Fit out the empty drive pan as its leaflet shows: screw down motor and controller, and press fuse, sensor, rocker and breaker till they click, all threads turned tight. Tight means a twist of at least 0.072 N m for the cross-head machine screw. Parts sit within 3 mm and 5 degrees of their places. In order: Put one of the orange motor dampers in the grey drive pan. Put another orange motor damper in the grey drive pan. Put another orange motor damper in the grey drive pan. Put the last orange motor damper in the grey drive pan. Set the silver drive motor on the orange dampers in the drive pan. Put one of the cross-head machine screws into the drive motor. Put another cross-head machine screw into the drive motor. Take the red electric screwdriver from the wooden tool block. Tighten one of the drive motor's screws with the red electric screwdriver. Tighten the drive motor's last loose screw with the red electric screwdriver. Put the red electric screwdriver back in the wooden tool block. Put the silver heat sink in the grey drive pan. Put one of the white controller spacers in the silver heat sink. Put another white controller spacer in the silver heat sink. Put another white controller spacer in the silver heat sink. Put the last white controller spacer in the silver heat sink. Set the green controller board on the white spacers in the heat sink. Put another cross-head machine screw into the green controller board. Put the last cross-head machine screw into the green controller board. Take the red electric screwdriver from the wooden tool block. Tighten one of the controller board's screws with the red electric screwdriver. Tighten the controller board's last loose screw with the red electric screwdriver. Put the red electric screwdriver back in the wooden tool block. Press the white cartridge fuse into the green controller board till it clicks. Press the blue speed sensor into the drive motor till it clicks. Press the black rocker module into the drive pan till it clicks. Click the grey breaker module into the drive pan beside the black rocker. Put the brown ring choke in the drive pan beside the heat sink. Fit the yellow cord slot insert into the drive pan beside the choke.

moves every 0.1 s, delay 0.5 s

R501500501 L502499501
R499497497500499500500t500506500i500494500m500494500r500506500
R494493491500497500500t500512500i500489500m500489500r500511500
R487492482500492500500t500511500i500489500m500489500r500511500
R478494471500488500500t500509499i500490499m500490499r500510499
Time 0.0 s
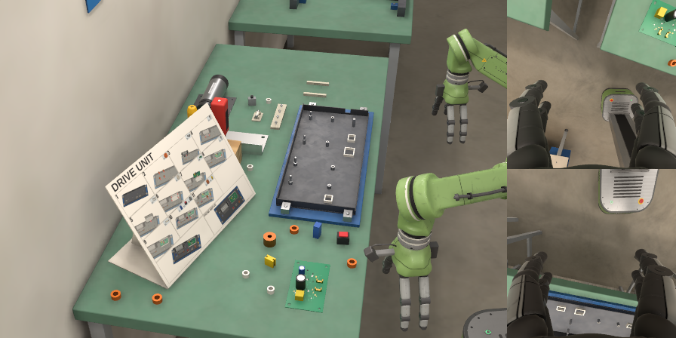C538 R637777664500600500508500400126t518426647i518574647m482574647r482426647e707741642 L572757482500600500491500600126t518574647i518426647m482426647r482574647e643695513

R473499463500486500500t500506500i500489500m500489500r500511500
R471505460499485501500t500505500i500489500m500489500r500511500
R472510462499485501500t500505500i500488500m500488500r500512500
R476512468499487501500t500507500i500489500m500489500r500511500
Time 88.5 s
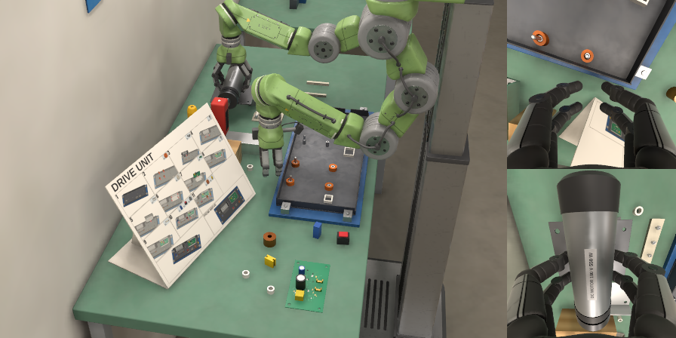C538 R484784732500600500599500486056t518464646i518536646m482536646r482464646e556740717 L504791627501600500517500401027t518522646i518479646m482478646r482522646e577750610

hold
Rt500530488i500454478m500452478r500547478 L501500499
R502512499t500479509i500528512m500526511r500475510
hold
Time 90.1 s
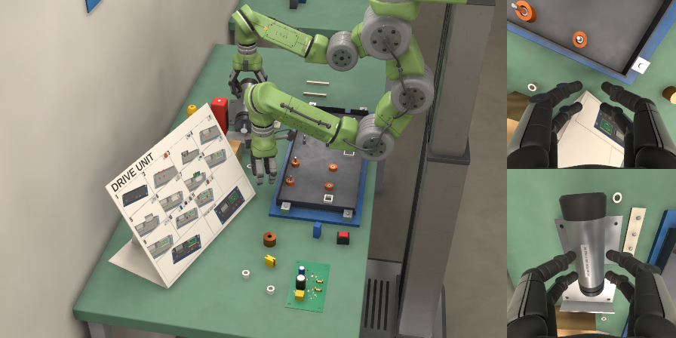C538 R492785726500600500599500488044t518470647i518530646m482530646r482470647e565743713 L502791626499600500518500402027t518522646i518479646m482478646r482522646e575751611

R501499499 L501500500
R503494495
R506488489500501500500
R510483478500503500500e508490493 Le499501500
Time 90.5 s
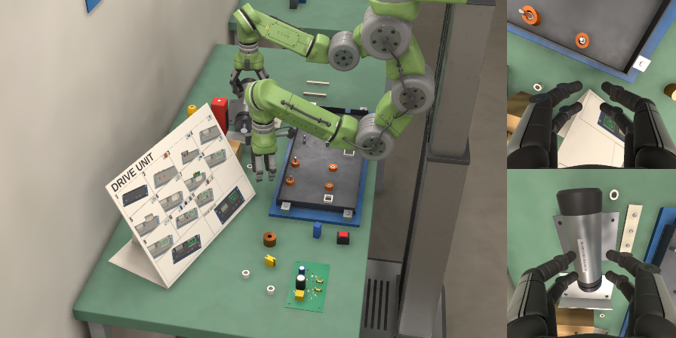C538 R492784726500600500599500488044t518470647i518530646m482530646r482470647e565743713 L502791626499600501517501402027t518522646i518479646m482478646r482522646e575751611

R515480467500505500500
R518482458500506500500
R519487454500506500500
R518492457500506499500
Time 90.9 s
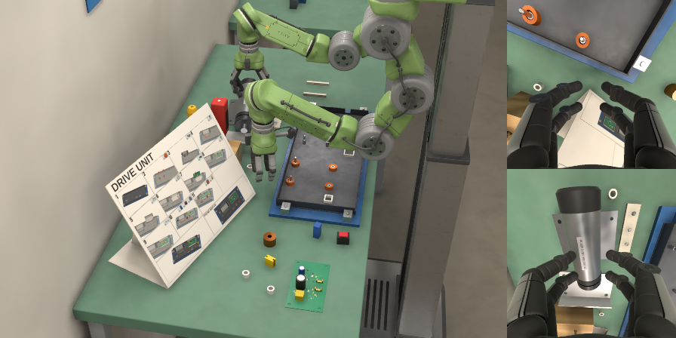C538 R494781722500600500599500487044t518470647i518530646m482530646r482470647e566742712 L502791626499600501517501402027t518522646i518479646m482478646r482522646e575751611

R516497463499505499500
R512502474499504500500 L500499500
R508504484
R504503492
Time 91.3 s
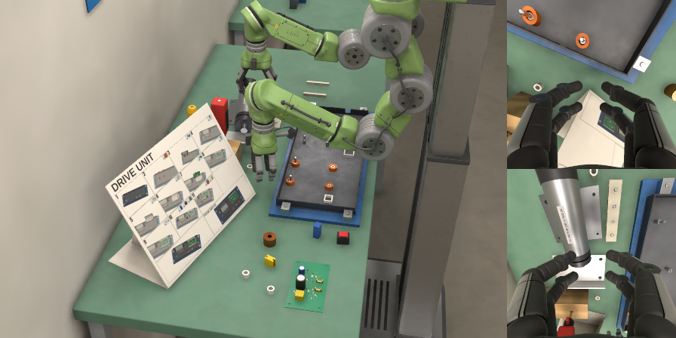C538 R500775707499600500598501480044t518470647i518530646m482530646r482470647e573739708 L503791626499600501517501402027t518522646i518479646m482478646r482522646e575751611

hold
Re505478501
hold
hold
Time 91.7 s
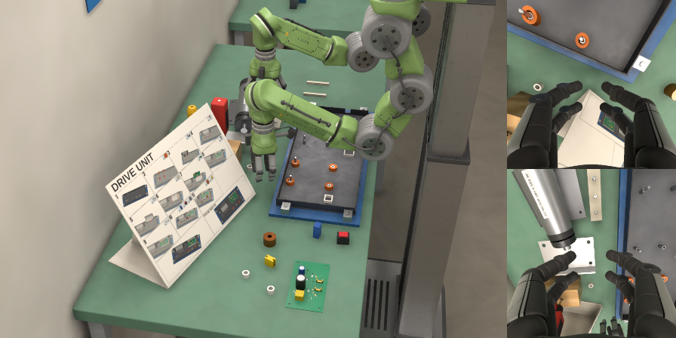C538 R505775695499600500597501474044t518470647i518530646m482530646r482470647e577740705 L502791626499600501517501402027t518522646i518479646m482478646r482522646e575751611

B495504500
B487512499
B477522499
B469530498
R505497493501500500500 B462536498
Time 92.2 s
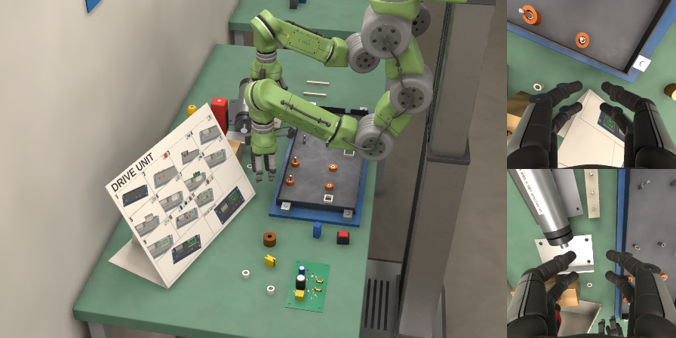C538 R506775694500600500597500474044t518470647i518530646m482530646r482470647e577740705 L502791626499600501517501402027t518522646i518479646m482478646r482522646e575751611

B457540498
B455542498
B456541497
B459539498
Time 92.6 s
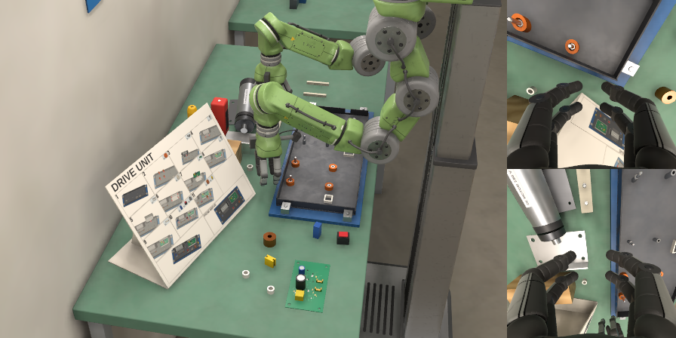C538 R512776685500600499596500474044t518470647i518530646m482530646r482470647e585740695 L509791618499600501517501401027t518522646i518479646m482478646r482522646e583751601

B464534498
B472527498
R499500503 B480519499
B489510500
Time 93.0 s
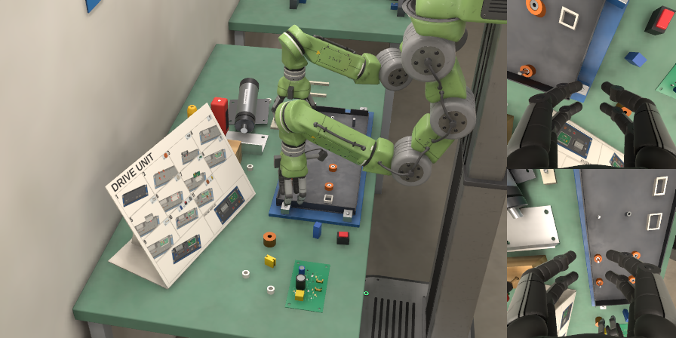C538 R529775663500600500596500473044t518470647i518530646m482530646r482470647e600740674 L525791595499600501516502401027t518522646i518479646m482478646r482522646e597751580

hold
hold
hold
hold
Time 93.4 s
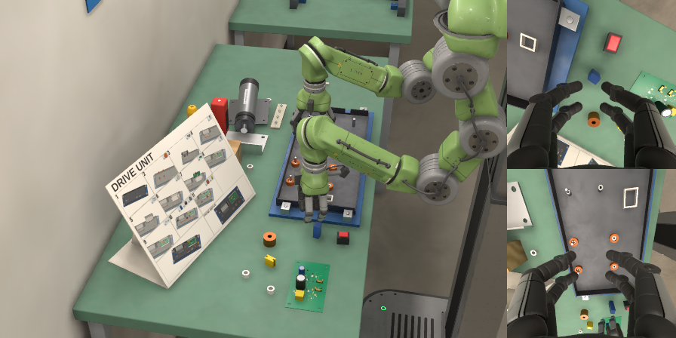C538 R539775648500600500596500472044t518470647i518530646m482530646r482470647e610740660 L535791581499600502516502401027t518522646i518479646m482478646r482522646e607751565

hold
hold
hold
hold
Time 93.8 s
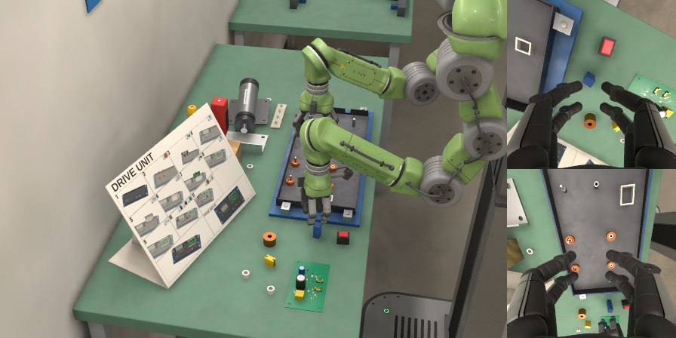C538 R539776649500600500596500472044t518470647i518530646m482530646r482470647e611740659 L535791582499600501516501401027t518522646i518479646m482478646r482522646e608751565

hold
R501501501
R506504500500499500500
R511507498500498500500e511503501
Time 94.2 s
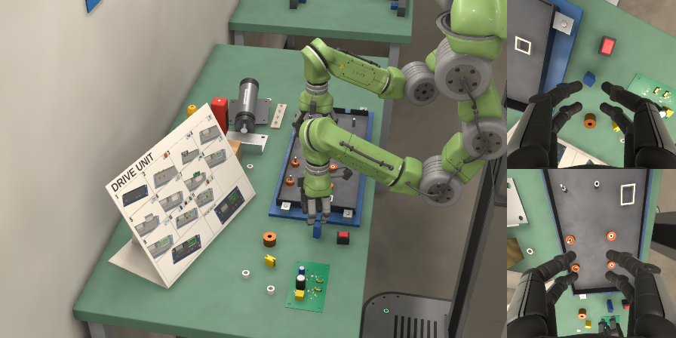C538 R540775648500600500596500472044t518470647i518530646m482530646r482470647e611740659 L535791581499600501516501401027t518522646i518479646m482478646r482522646e608751565

R516512497500496500500e516503502
R517515497500496500500e519505502
R514513498500497500500e515505502
R510508499500498500500
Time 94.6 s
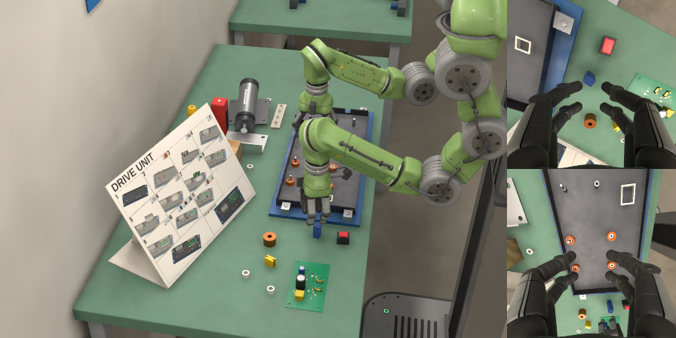C538 R540776649500600500596500473044t518470647i518530646m482530646r482470647e612741659 L535791581499600501516501401027t518522646i518479646m482478646r482522646e608751565

hold
hold
hold
hold
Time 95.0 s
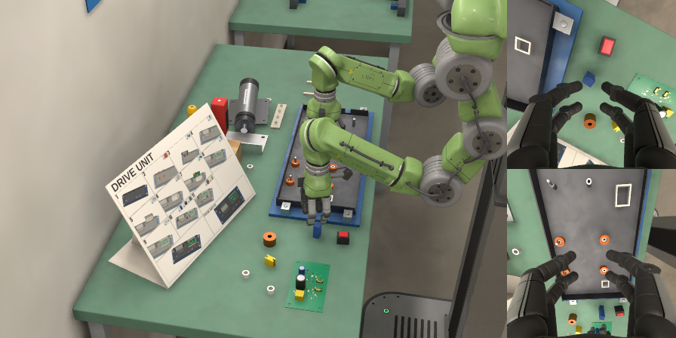C538 R546782648500600500598500478044t518470647i518530646m482530646r482470647e618742660 L535791581499600501516501401027t518522646i518479646m482478646r482522646e608751565

hold
hold
R501500500
hold
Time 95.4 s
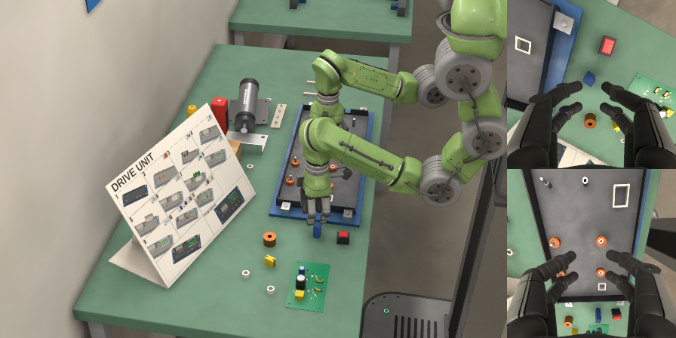C538 R547783647500600500598500479044t518470647i518530646m482530646r482470647e620743660 L535791581499600501516501401027t518522646i518479646m482478646r482522646e608751565

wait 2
R499495505500501500500t500495500i500506500m500505500r500495500
R495490511500503500500t500489500i500511500m500511500r500489500e496490501 Le500501500
R489488521500506501500t500485500i500515500m500515500r500485500e492486502 Le500502500
R483488530500509501500m500512500r500488500e486486503 Le500502500
R479491537500511500500i500507500
R477495540500512500500
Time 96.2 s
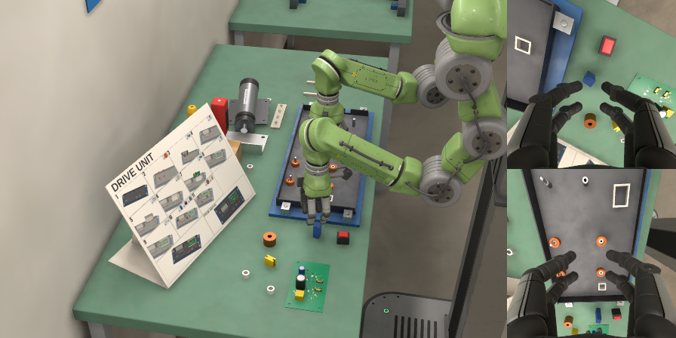C538 R547782648500600500598500478046t518469647i518531647m482531646r482469647e619742660 L535791581499600501516501401027t518522646i518479646m482478646r482522646e608751565

R477499541500513500500
R477502540501513501500
R480505535501511501500
R484508529501509501500
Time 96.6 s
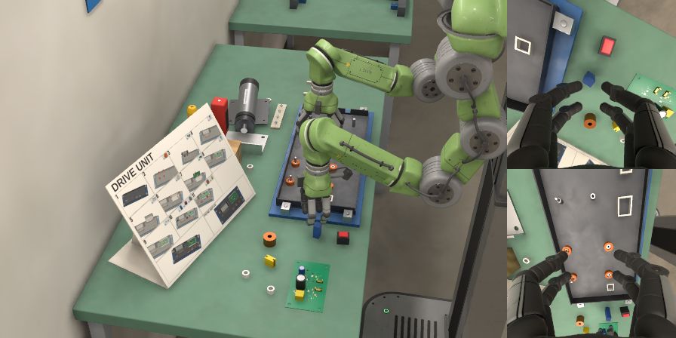C538 R540778660500600499594500466074t518455647i518545647m482545647r482455647e613737661 L535791581499600501516501401027t518522646i518479646m482478646r482522646e607752565

R490508519501506501500
R495506510501503501500
R499503504
hold
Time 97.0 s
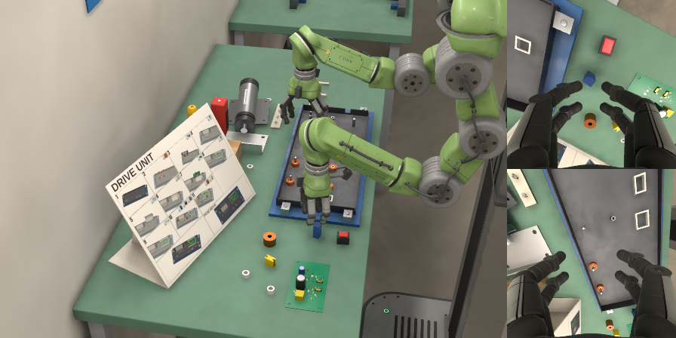C538 R529779677500600499586499450076t518454647i518546647m482546646r482454647e603736666 L535791581499600501516501401027t518522646i518479646m482478646r482522646e607752565

hold
R501500499500500500500
B501500500
B508500500
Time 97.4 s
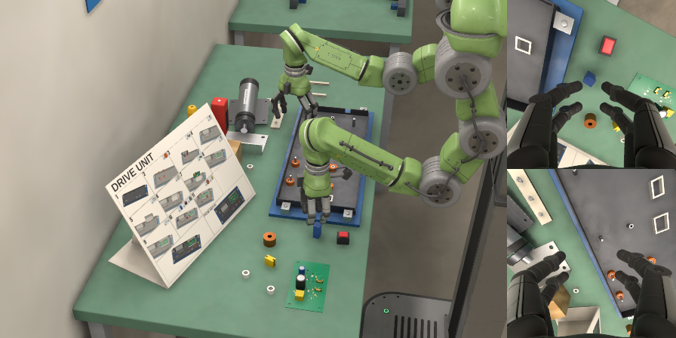C538 R526782683500600499583500445076t518454647i518546647m482546646r482454647e599737668 L535791581499600501516501401027t518522646i518479646m482478646r482522646e608752565

B520501500
B529501500
B529501499
B520500499
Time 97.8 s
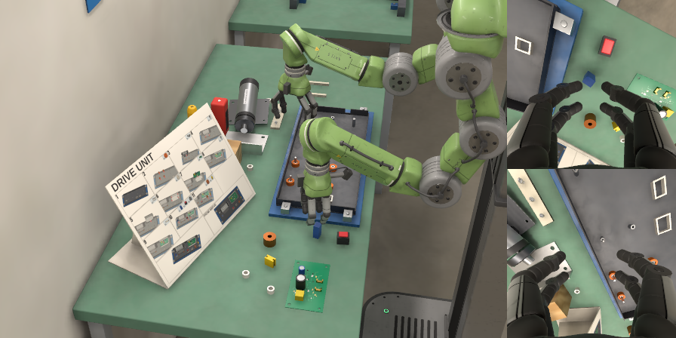C538 R526782683500600500583500445076t518454647i518546647m482546646r482454647e599737668 L535791581499600501516501401027t518522646i518479646m482478646r482522646e607752565

hold
hold
hold
hold
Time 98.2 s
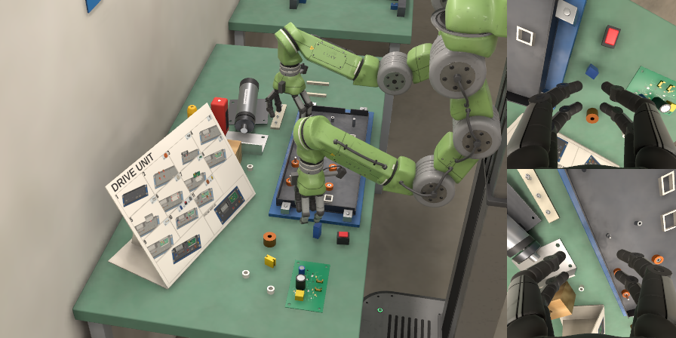C538 R518781685499600500583500445076t518454647i518546647m482546646r482454647e589737669 L527790583499600501516501401027t518522646i518479646m482478646r482522646e597752567

hold
R493503501
hold
hold
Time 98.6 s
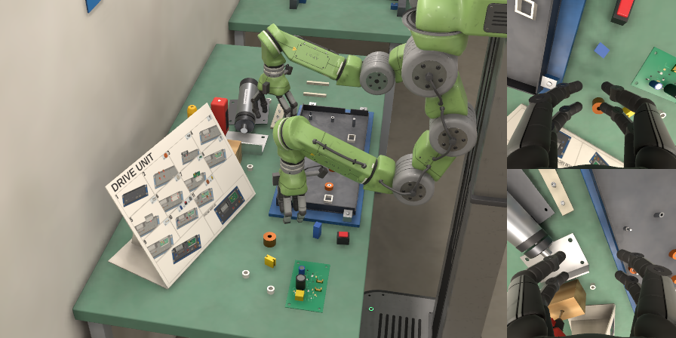C538 R513782686500600500583500444076t518454647i518546647m482546646r482454647e588738670 L523791584499600501516501401027t518522646i518479646m482478646r482522646e596752567

hold
hold
R500494505501498500500 Le496505501
R493490513501495499500 L500500500
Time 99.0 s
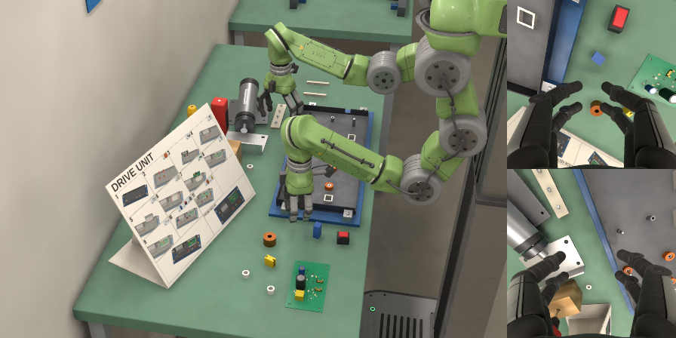C538 R514782686500600500583500444076t518454647i518546647m482546646r482454647e587737670 L523791584499600501516501401027t518522646i518479646m482478646r482522646e595752567

R485488525502492497500
R479488536504488496500
R477492542505485496500
R477497545506484497500
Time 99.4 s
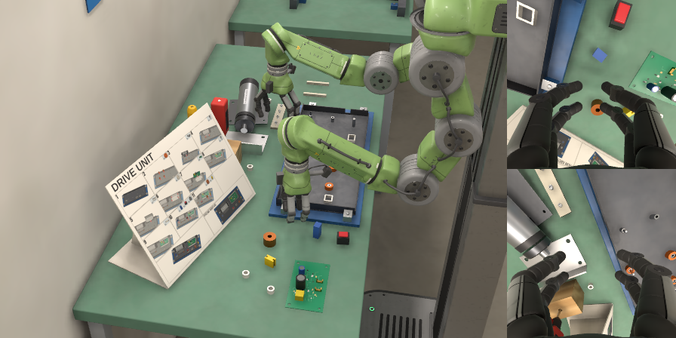C538 R514781686500600500583500445076t518454647i518546647m482546646r482454647e587737670 L523791584499600501516501401027t518522646i518479646m482478646r482522646e595753567

R477501546506484498500
R478504545506484498500
R480508540506486498500
R482511533506488499500
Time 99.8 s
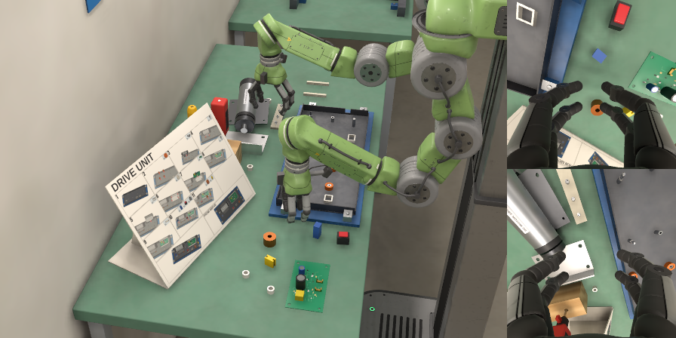C538 R507777698504600504591498458076t518454647i518546647m482546646r482454647e575730676 L523791584499600501516501401027t518522646i518479646m482478646r482522646e595753567

R488510522504492501500
R494507512503495501500
R498504505
hold
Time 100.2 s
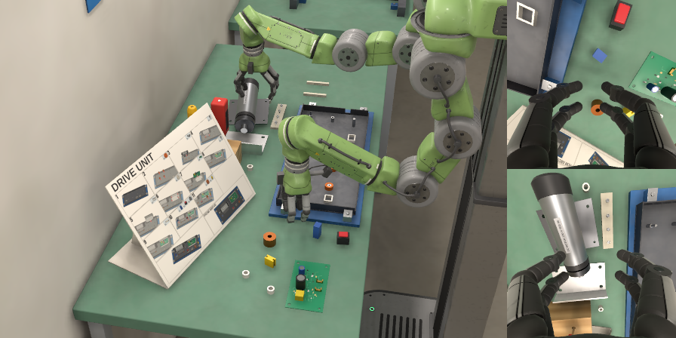C538 R495779720508599514598494482076t518454647i518546647m482546646r482454647e562723684 L523791584499600501516501401027t518522646i518479646m482478646r482522646e595753567

hold
hold
hold
hold
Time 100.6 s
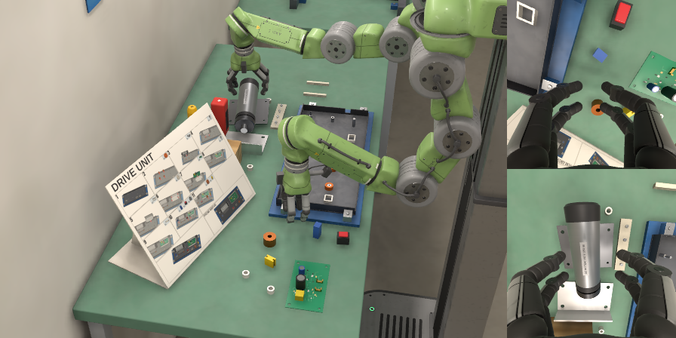C538 R492782727508598518599494490076t518454647i518546647m482546646r482454647e559722687 L523791584499600501516501401027t518522646i518479646m482478646r482522646e595753567

hold
R499506500499500500500
R497514501499500499500
R497521501
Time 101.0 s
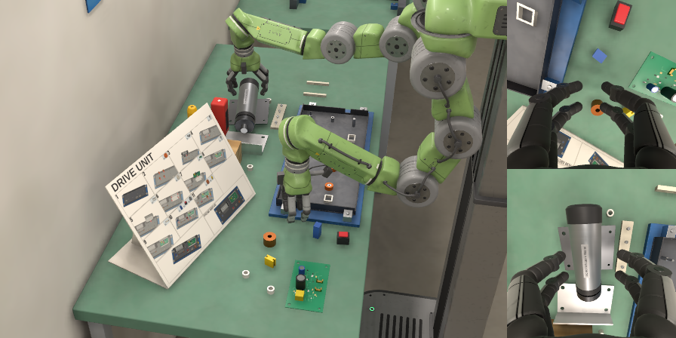C538 R491782727507598519599495490076t518454647i518546647m482546646r482454647e559722687 L523791584499600501516501401027t518522646i518479646m482478646r482522646e595753567

R498524500
R500524499
R501521499
R502516500
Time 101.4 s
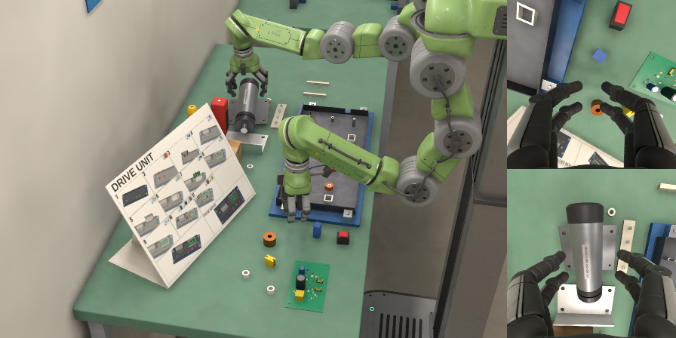C538 R491786728508598518599494490076t518454647i518546647m482546646r482454647e557722687 L523791584499600501516501401027t518522646i518479646m482478646r482522646e595753567

R502510500
hold
R501500499
hold
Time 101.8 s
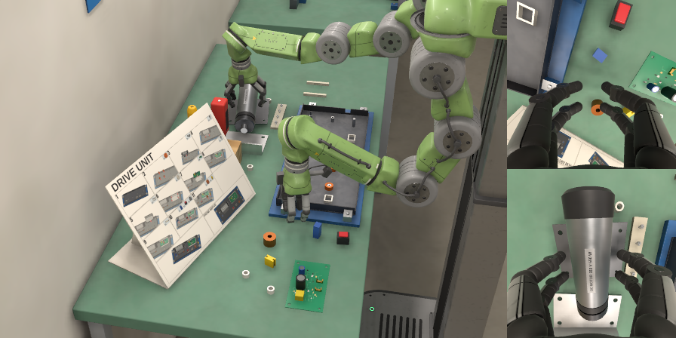C538 R490796728508598518599493490076t518454647i518546647m482546646r482454647e556724688 L523791584499600501516501401027t518522646i518479646m482478646r482522646e595753567

Rt500503500i500497500m500497500r500503500
R501499499t500508500i500492500m500491500r500508500
Rt500512500i500488500m500488500r500512500
Rt500512500i500488500m500488500r500512500
